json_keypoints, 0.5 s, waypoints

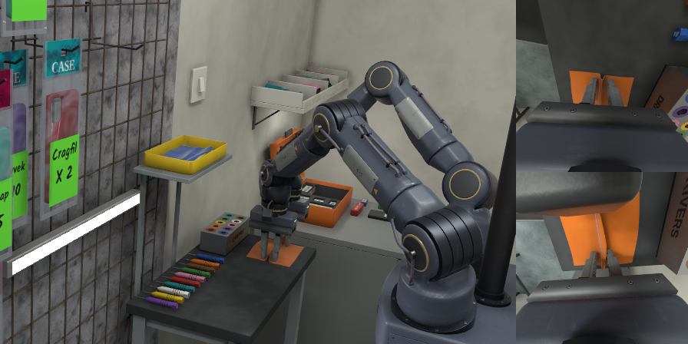R 518 -256 14, -1 5 -100, 100 8 0, 19. L 509 -145 14, 1 -5 -100, 100 9 0, 20. Base. Camera -66 1416 713, 36 -89 -28, -91 -40 10
{"right": {"points": [519.0, -261.4, 133.5, 498.8, -257.1, 13.8, 537.6, -253.9, 13.6]}, "left": {"points": [508.1, -138.5, 133.6, 528.8, -143.2, 13.9, 489.4, -146.7, 13.8]}, "base": [0.0, 0.0, 0.000]}

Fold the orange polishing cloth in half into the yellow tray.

{"right": {"points": [519.0, -262.5, 130.5, 501.0, -256.9, 10.8, 535.0, -254.1, 10.7]}, "left": {"points": [508.6, -137.3, 129.8, 525.0, -142.4, 9.9, 492.2, -145.3, 10.1]}, "base": [0.0, -0.1, 0.000]}
